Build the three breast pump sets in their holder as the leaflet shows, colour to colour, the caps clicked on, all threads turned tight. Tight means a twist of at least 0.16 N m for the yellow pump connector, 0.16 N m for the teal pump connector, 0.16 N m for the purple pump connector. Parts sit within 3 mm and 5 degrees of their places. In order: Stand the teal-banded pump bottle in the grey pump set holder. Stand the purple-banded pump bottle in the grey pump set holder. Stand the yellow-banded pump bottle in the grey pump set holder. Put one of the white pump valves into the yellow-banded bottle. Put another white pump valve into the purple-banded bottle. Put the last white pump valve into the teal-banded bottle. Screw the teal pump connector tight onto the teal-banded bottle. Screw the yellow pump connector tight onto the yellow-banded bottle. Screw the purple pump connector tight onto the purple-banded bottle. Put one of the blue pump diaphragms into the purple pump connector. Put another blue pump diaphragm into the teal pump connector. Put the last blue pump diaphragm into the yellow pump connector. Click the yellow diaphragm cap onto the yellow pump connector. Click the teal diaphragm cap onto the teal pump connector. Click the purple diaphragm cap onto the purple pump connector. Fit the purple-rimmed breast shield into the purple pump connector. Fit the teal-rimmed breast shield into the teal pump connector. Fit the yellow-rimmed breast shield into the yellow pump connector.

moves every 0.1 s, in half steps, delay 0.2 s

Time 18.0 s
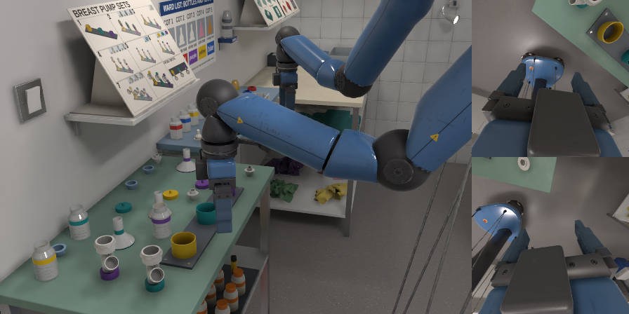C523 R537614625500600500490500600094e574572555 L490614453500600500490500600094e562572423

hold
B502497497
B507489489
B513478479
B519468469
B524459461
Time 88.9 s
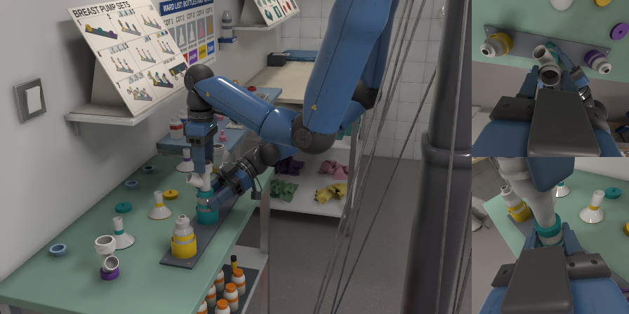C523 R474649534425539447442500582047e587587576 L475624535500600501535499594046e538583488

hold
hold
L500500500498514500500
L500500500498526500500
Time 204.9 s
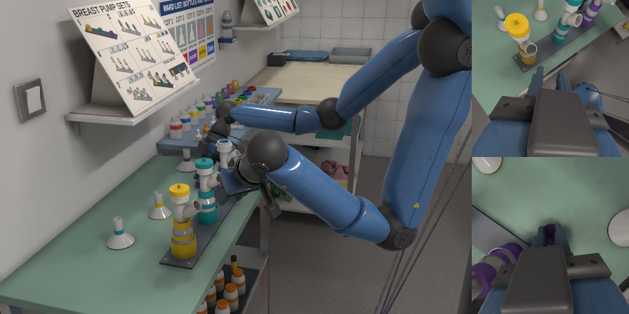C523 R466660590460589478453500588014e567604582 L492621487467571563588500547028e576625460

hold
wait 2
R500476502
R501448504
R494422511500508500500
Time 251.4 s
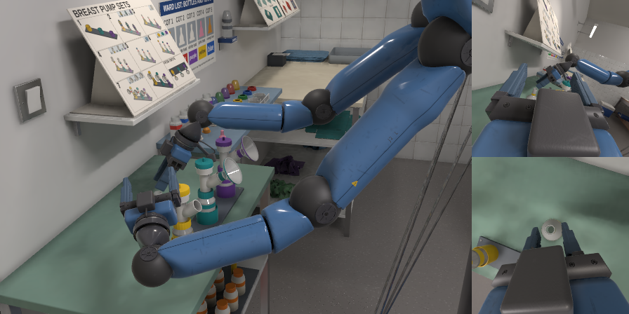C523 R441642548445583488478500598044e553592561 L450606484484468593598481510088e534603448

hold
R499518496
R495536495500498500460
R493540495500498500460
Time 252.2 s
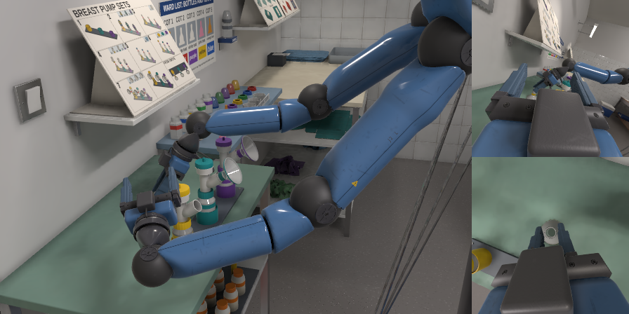C523 R440651547446583487477500597023e550587560 L450606484484468593598481510088e534604448

hold
R502504500
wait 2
R502480500
R504454499498500498500
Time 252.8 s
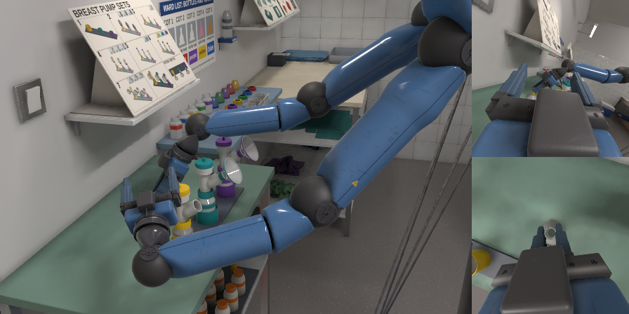C523 R439651547445583487477500597023e550587560 L450606484484468593598481510088e534603448

R512428497483502496500
R525416491466502493500
R531410471457502491500
R533406452453502490500
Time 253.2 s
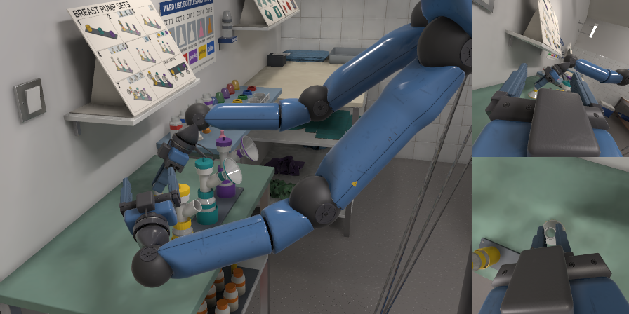C523 R440642546446583483478506597023e552590561 L450606484484468593598481510088e534604448

R532406438451500490500
R528410429447500489500
R518420422440502486500 L500500500
R511430418438502487500
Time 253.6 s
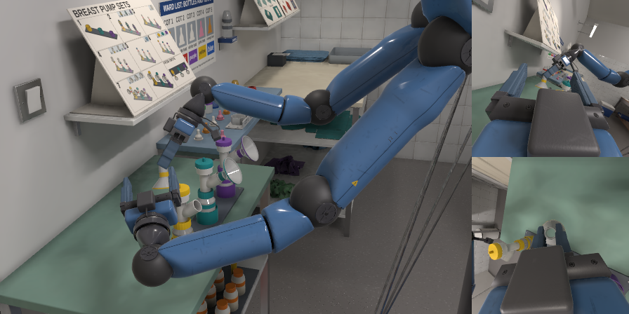C523 R447621537451575456481540590023e554593564 L450606484484468593598481510088e534603448

R501440410438502487500
R492446404438502487500
R486452405442502488500
R484462415453502490500
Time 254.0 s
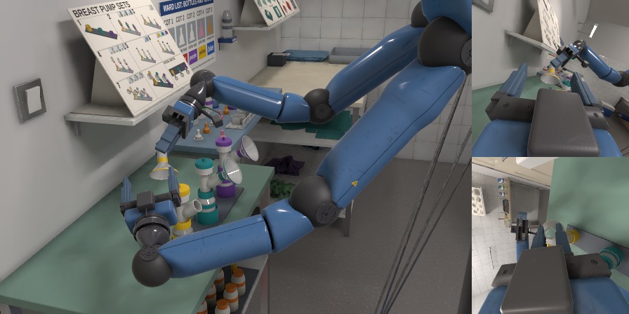C523 R449606518456553427488577563023e553592563 L450606484484468593598481510088e534603448

R486486446470502494500
R495510475487502499500
R499514494
hold
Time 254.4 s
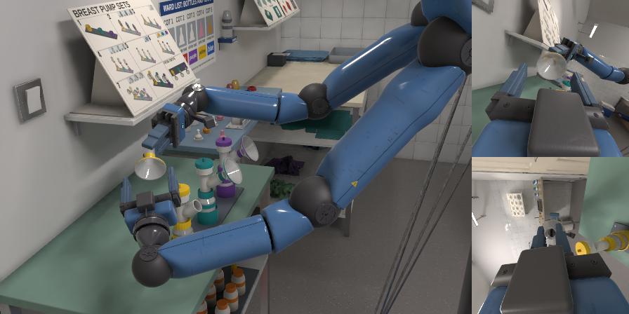C523 R446599501458528414495594533023e550587559 L450606484484468593598481510088e534603448

hold
hold
hold
L494494522498502500500
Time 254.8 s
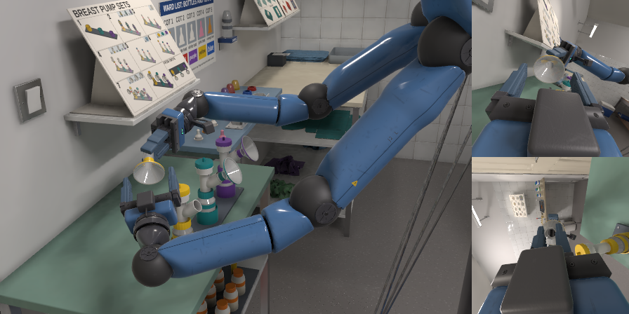C523 R446601500457526413495595532023e550587559 L450606484484468593598481510088e534604448

L489490545498504500500
L488484560
L489480562
L492482551
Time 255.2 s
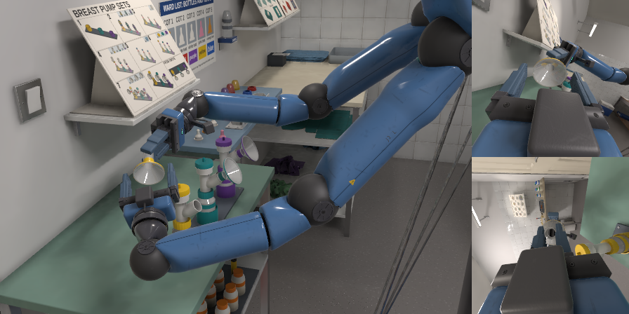C523 R446601500457527414495595532023e550587559 L449605489486469594598481509088e533603450

L495486536
L498492519
hold
hold
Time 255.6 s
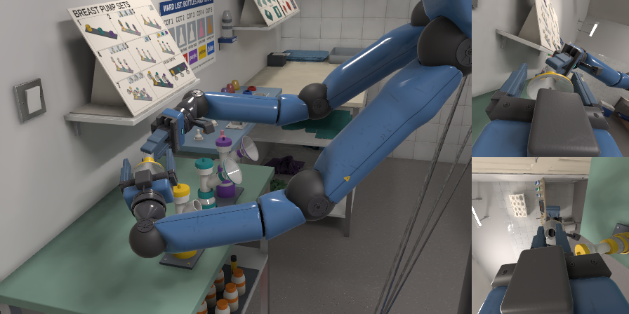C523 R446601500458527413495595532023e550587559 L447601501486469594598481508088e533604455

L502500500500500500474
hold
L500498502
hold
hold
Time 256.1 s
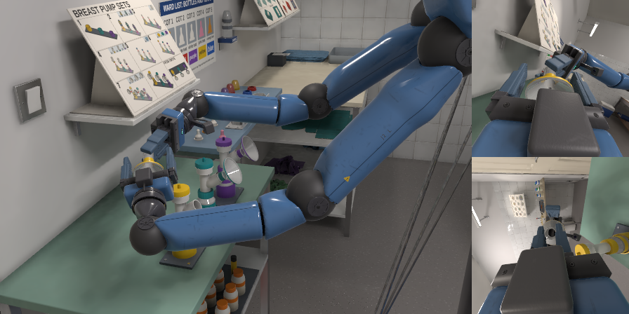C523 R446601500458527413495595532023e550587559 L447601501486469594598481508088e533604456

L500500500
hold
hold
L500500500500500500495
hold
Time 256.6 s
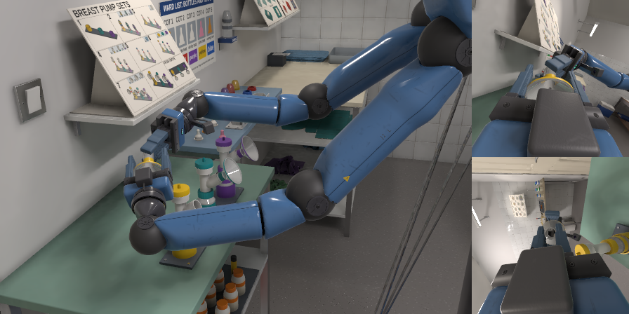C523 R445601500457527414495595532023e550587559 L447601502486469594598481508067e533604456

hold
R502498500498500500514
hold
hold
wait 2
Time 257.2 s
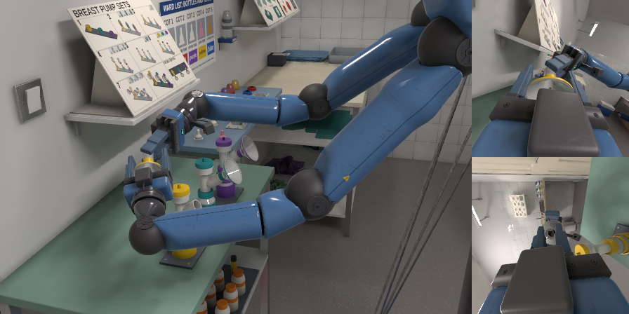C523 R446601500457526414494595532023e550587559 L447601501486469594598482508067e533604456

hold
hold
hold
R497492523 L506504480
R497486546502498500500 L512512463500498500500
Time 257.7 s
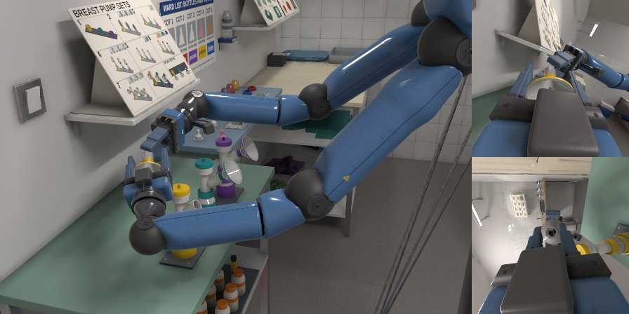C523 R446601500457526413494595531037e550587559 L447601501486469594598481508067e533604456

R508488556507498503500 L523512473493490495500
R520494555511498506500 L531504493484484491500
R527496558512498508500 L537500500482480492500
R535498560514498507500 L542498507479476490500
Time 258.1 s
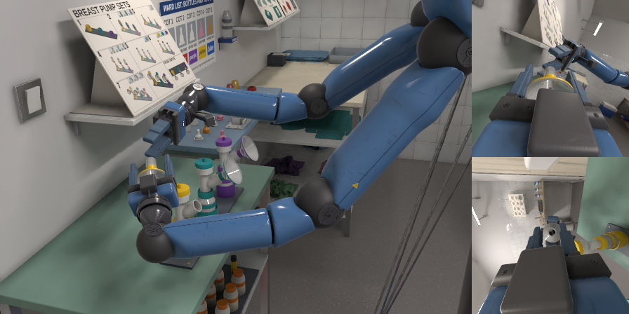C523 R446599510458529414493594535037e551588562 L450603496480474594597479514067e538607454

R544504560518498508500 L550498514477474489500
R550506563521498510500 L550496514477472487500
R558508569523496511500 L535500509472468485500
R566510578525494513500 L523504503470464484500
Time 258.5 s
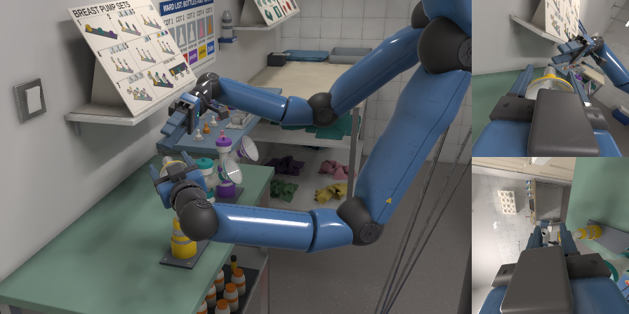C523 R455599523457537418487588546037e557596568 L460603498461492592590475536067e558619457

R569510581527494513500 L526510497468462482500
R570510579527496513500 L535520490468462482500
R570510579525496513500 L542532485467462480500
R572510579525496513500 L547542482467462480500
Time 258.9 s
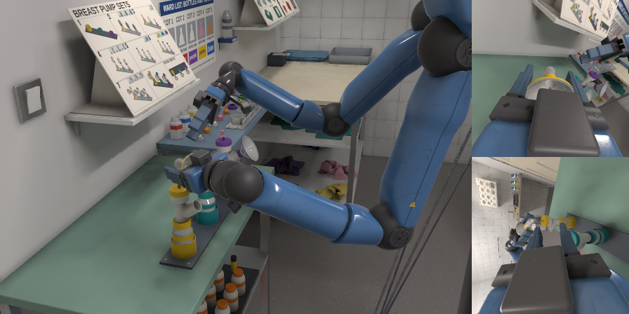C523 R470601540455548425477575562037e567605573 L466605498438519576573477565067e574625461

R570512577528494515500 L545552480465462481500
R570514577528494515500 L539558479466462483500
R570516579525496513500 L527558482470464484500
R568518579525496511500 L516552486474468485500
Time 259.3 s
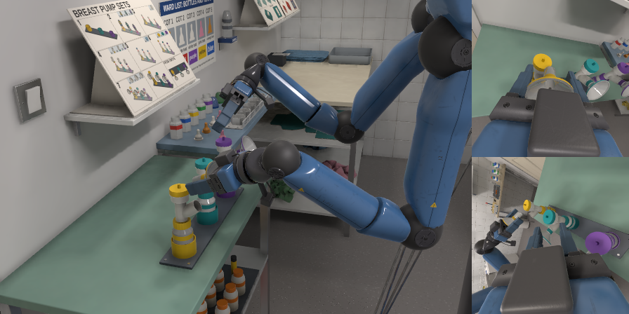C523 R486604557452558434468558575037e578613578 L476615494424545547547489587067e589627463

R568520578525496511500 L499538494484482491500
R568522578523496511500 L488526501493494497500
R568522578523494511500 L492514502
R568522579527494513500 L498504500
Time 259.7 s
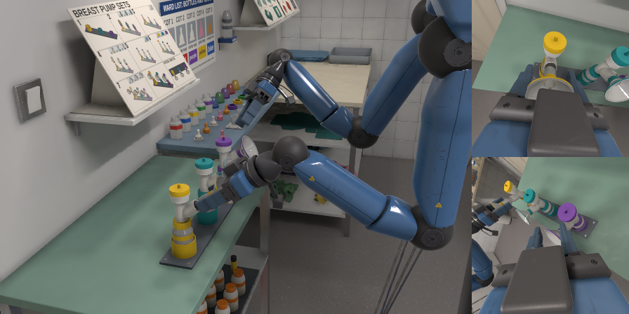C523 R502608575447565445462540583037e589618581 L478625492422557525530500595067e595627462

R569520581530496514500
R568520579532496516500
R563524573530494516500
R552528560525496513500
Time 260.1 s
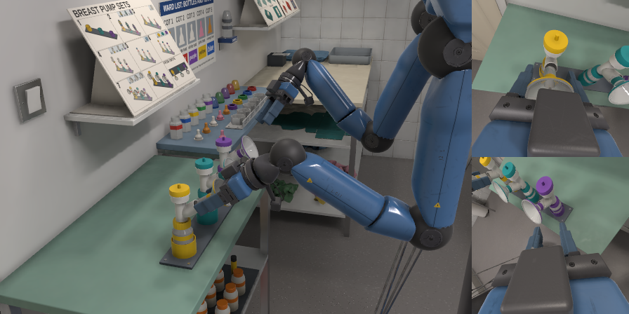C523 R518612592442569458456517588037e601622582 L478627492422557524530500596067e594627463

R531530538516498507500
R512530518
R503518505
hold
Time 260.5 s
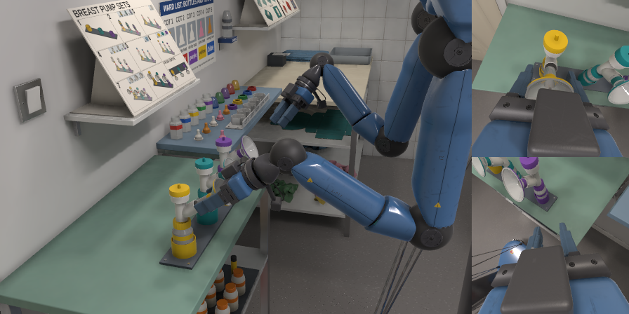C523 R528618603438571467453500588037e610625579 L478627492422557524530500596067e594627463

R500500500
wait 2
L500500500
L497502503500502498500
L495504503501502496500
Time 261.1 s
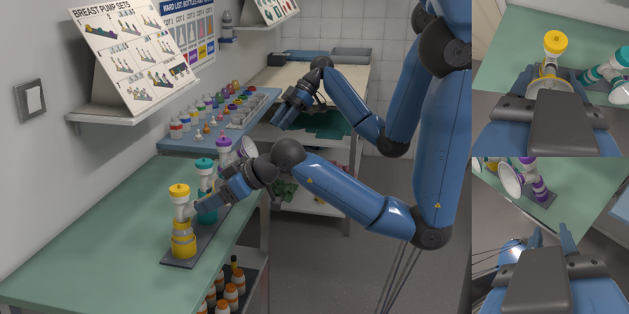C523 R528620604438571467453500588037e612625579 L478627492422557524530500596067e594627463

L493506504
L493506504500502498500
L493506504500500498500
L494504501503498497500
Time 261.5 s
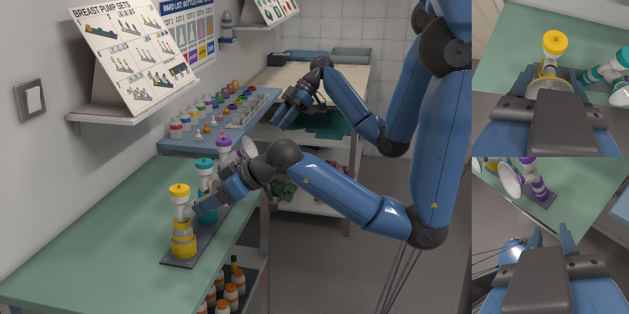C523 R528620604438571467453500588037e612625579 L476628493423559525531499595067e592627463

L496502501510494498500
L498502500514490497500
L498502502521486493500
L498502502525482493500
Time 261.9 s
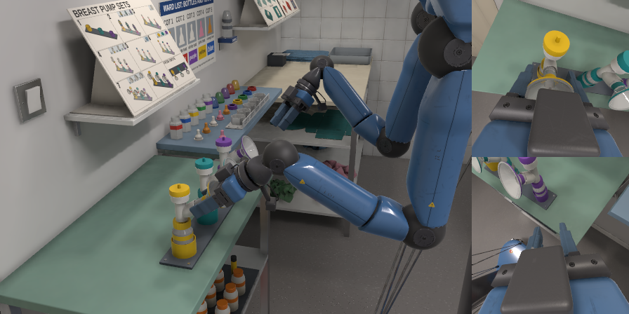C523 R528620604438571467453500588037e612625579 L475629493423559526528494596067e591627463

L498500500527480492500
L498502500529480492500
L496502501529480492500
L496504501527480492500
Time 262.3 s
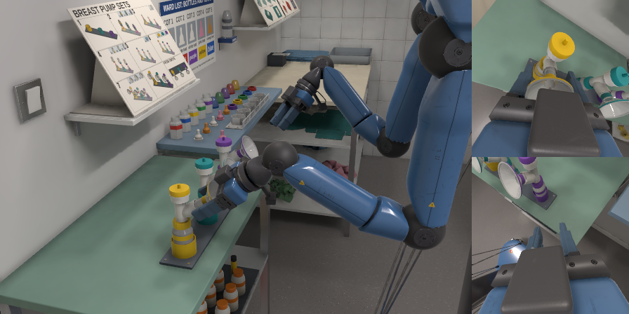C523 R528620604438571467453500588037e612625579 L475629494423558526513474596067e591627463

L494504501521484493500
L494504501513490495500
L492506502500498498500
L490508502488508503500
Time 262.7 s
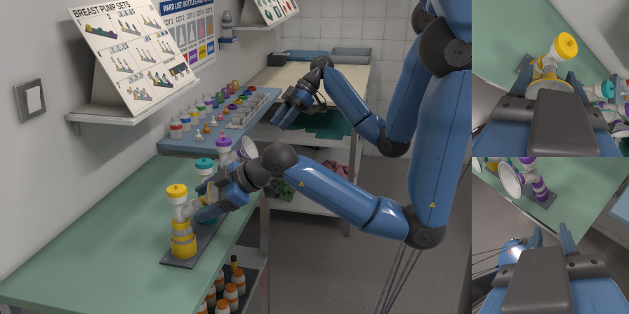C523 R528620604438571467453500588037e612625579 L474629494423558527499457590067e591627463

L486512501482512504500
L486514501480512504500
L496500501506496499500
L500494500
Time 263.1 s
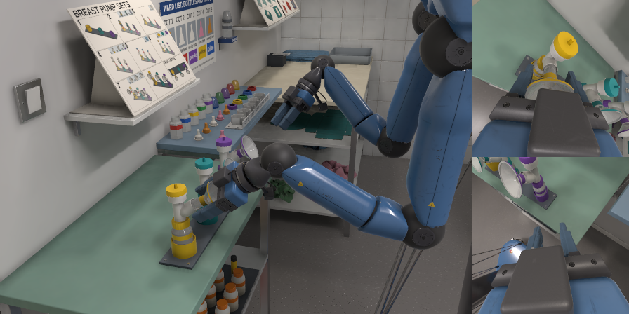C523 R528620604438571467453500588037e612625579 L474630494423558526505464593067e590627463

hold
hold
hold
hold
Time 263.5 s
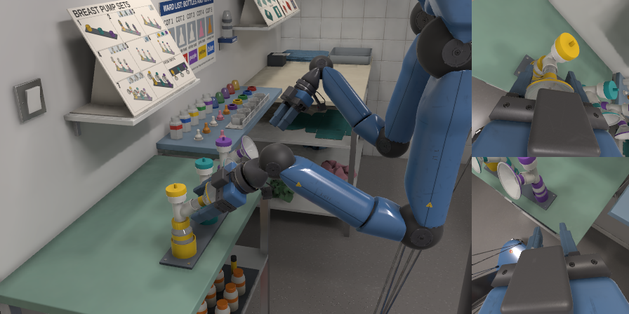C523 R527620604438571467453500588037e611625579 L473630494423558527502460592067e590627463

hold
L500500500496504501500
L500500500490508502500
L502498500484512503500
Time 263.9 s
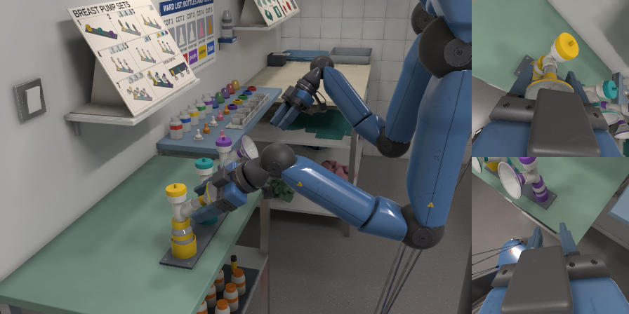C523 R528620604438571467453500588037e612625579 L473630494423558527502461592067e590627463

L502498500477516507500
L502498500473520508500
L504500499473520508500
L502498498473520508500
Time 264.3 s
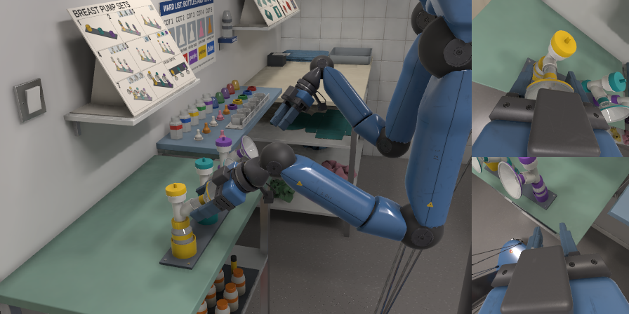C523 R528620604438571467453500588037e612625579 L473629494423558526514475596067e590627463

L502498500473522508500
L502498500483514506500
L502498500498500500500
L500498500514490497500
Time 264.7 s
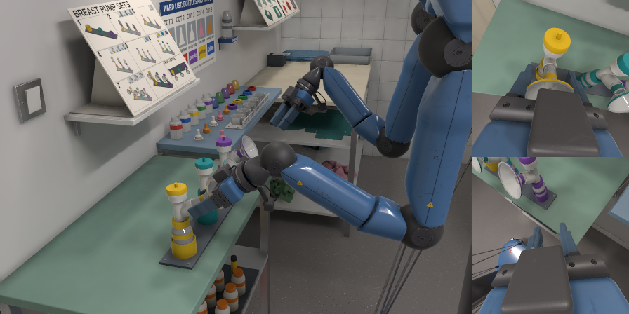C523 R528620603438571467453500588037e612625579 L474629494424559527530495595067e590627463

L498498500523484493500
L500500500527480492500
L500500500529478492500
L500500500529478492500
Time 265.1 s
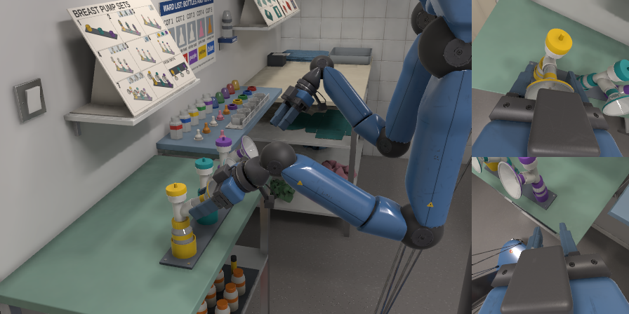C523 R528620604438571467453500588037e612625579 L474629494424559527521483596067e590627463

L500498500529480492500
L500500500517488494500
L500500500500500500500
L498502502487510505500
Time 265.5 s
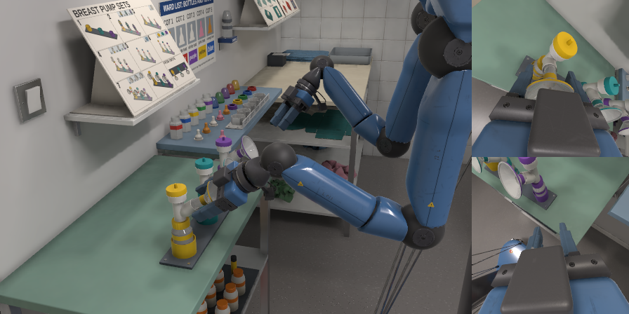C523 R528620604438571467453500588037e612625579 L474629494423558527504462592067e591627463

L496502501477516507500
L496502501471520508500
L498502500471520508500
L497502503471520508500
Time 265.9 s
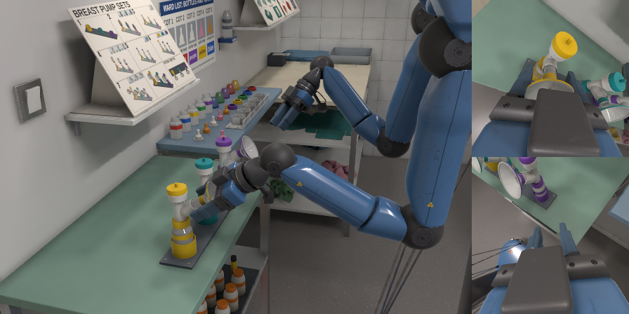C523 R528620603438571467453500588037e612625579 L473630494423558527513474596067e590627463

L497502503471520508500
L497502503479516507500
L497502503
L495502503506496499500
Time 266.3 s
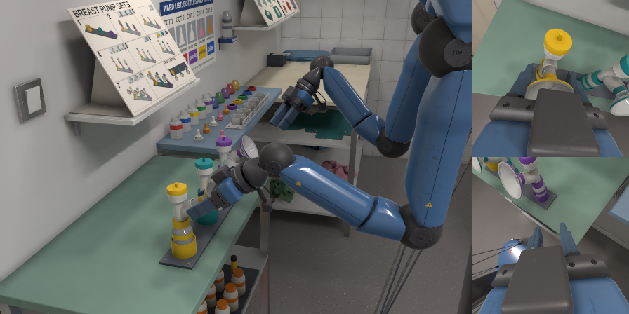C523 R528620603438571467453500588037e612625579 L473630494423559525529496596067e590627464

L495502503519486494500
L493504504527482492500
L493506504529480492500
L493508504529480492500
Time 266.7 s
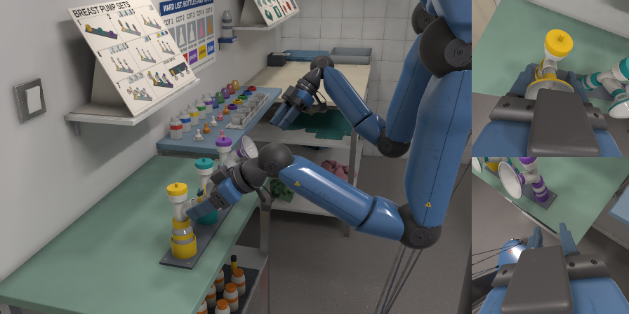C523 R528620603438571467453500588037e612625579 L472630495423559526524489596067e589627464

L490510502529480492500
L490510502523484493500
L492508500515488495500
L494506499
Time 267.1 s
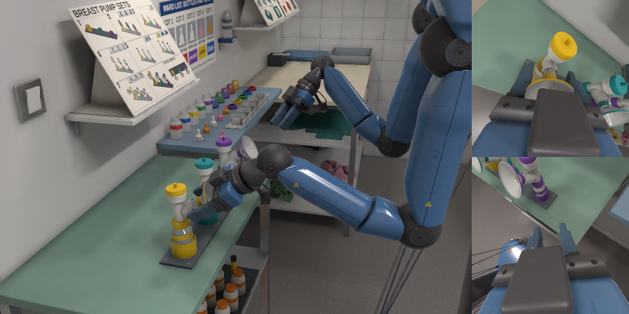C523 R528620604438571467453500588037e612625579 L471631495423558527509468594067e589627464

hold
L500502500502498500500
hold
hold
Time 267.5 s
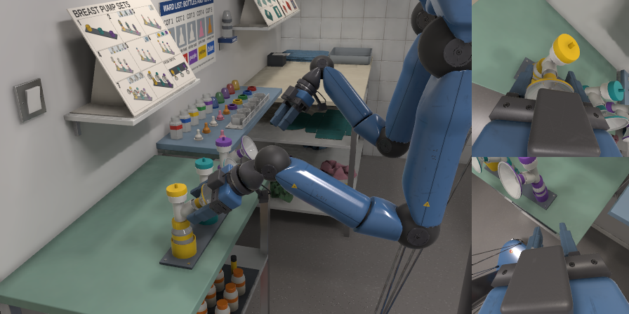C523 R528620604438571467453500588037e611625579 L471631495423558527505464593067e588627464

L498500500500500500517
hold
hold
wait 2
L500500500
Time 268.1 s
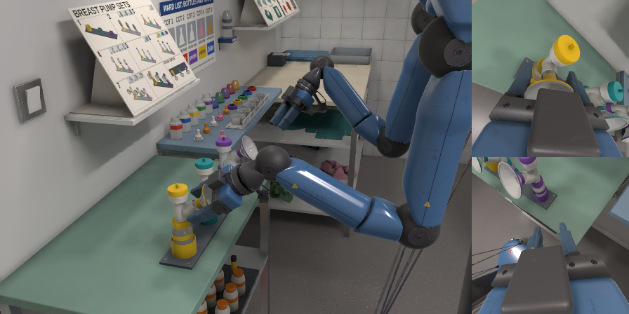C523 R528620604438571467453500588037e611625579 L471632495423558526504464593078e589627464

hold
hold
hold
hold
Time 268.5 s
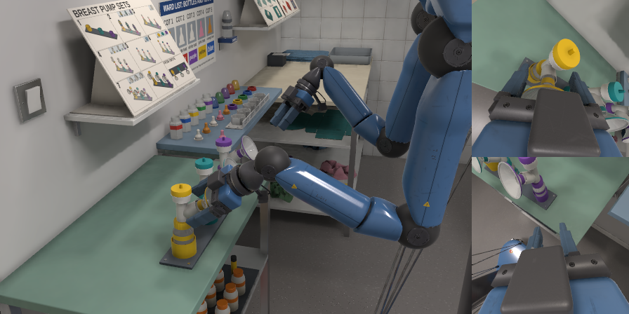C523 R528620604438571467453500588037e611625579 L470632495423558526504463593084e588627464

hold
hold
hold
hold
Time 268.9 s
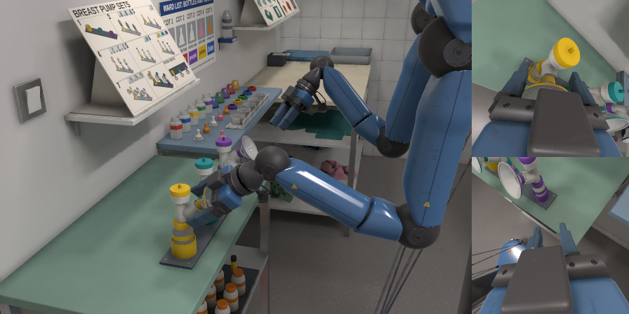C523 R528620604438571467453500588037e612625579 L470632495423558526504463593084e588627464

hold
hold
hold
hold
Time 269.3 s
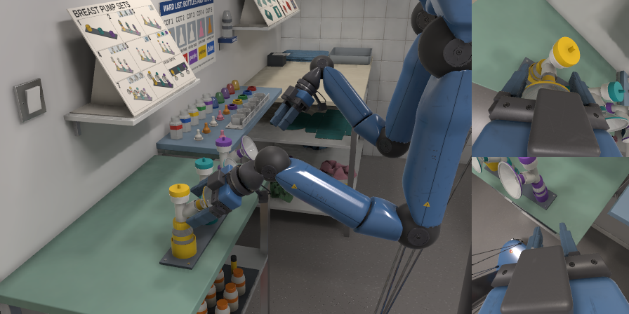C523 R528620604438571467453500588037e612625579 L470632495423558526504463593084e589627464

hold
L502498498487508507500
L502498498474516514500
L502498498467520519500
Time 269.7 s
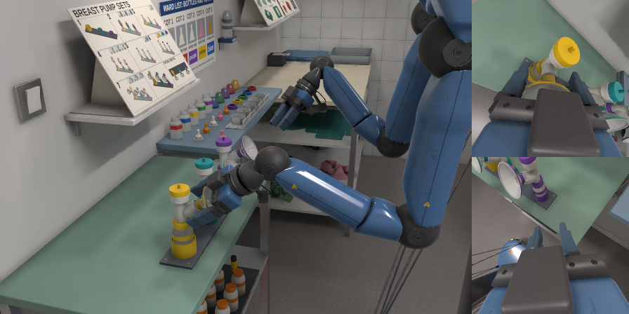C523 R528620604438571467453500588037e612625579 L470632495422557526506465593084e589627464

L502498498462524524500
L502498498468520521500
L500498500478512513478
L500500500489506506500
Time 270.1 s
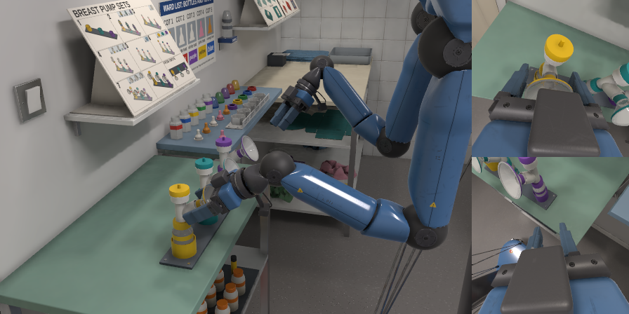C523 R528620604438571467453500588037e612625579 L471631495418551525525492597084e592627463

hold
hold
hold
L502498500
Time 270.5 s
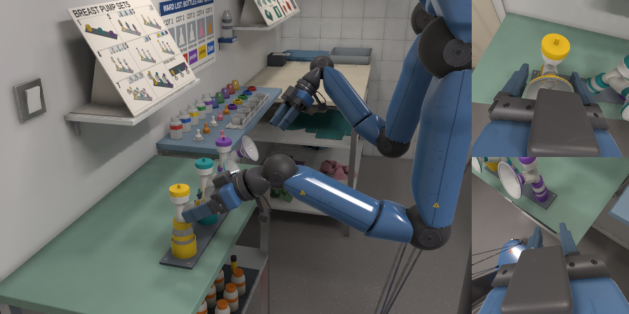C523 R528620604438571467453500588037e612625579 L471631495417549525529500596077e594627463

hold
hold
hold
L500500500498502492500
L498500500499500484500
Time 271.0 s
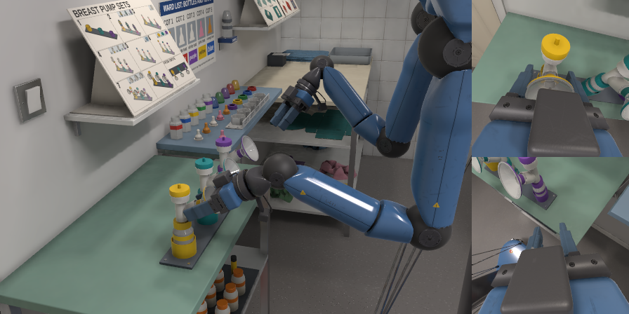C523 R528620604438571467453500588037e612625579 L471631494417549525529500596067e594627463

L498500498511490483500
L500500500526482486500
L502500500527482490500
L502498500519486494500
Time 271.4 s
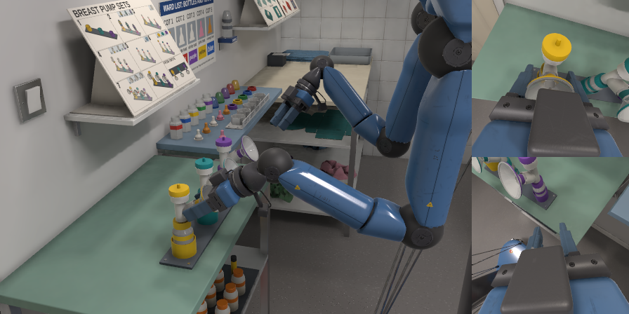C523 R528620604438571467453500588037e612625579 L470631494421556524526495596067e590627464

L500498500512492497500
L500500500
hold
hold
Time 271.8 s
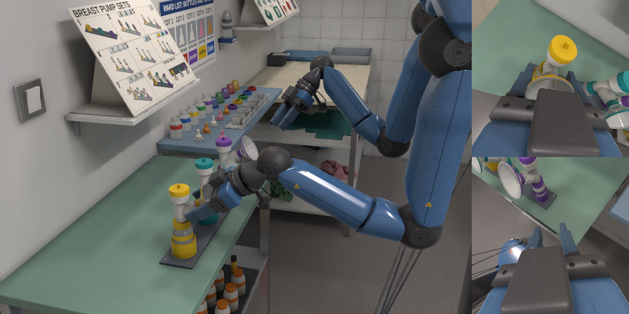C523 R528620603438571467453500588037e612625579 L471631495421556525515479597067e590627464

L500500500500500500517
hold
hold
hold
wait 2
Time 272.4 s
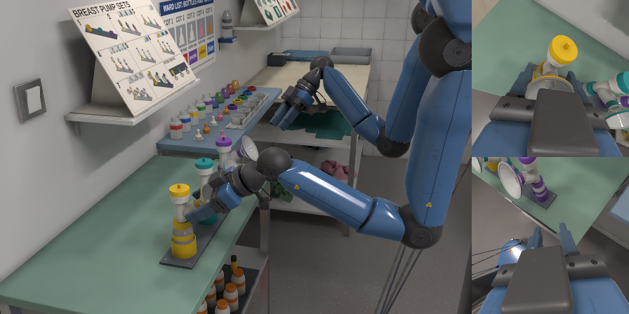C523 R528620604438571467453500588037e612625579 L471631495421556525515478596067e590627464

hold
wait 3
L505476493
L510452488
L513428483
